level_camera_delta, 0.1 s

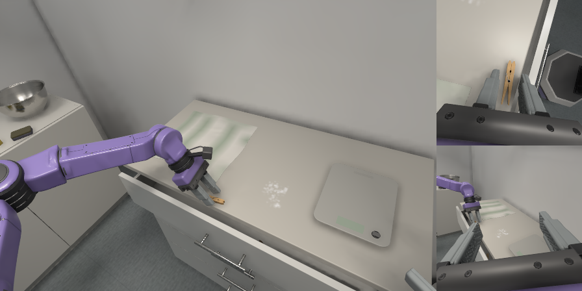R 230 298 118, -36 7 93, 87 -32 37, 94. L -83 572 428, 48 85 -21, -41 0 -91, 33. Camera 592, -8 66 74, 99 11 0

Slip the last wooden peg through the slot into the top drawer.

R500500500 L500500499500500500467
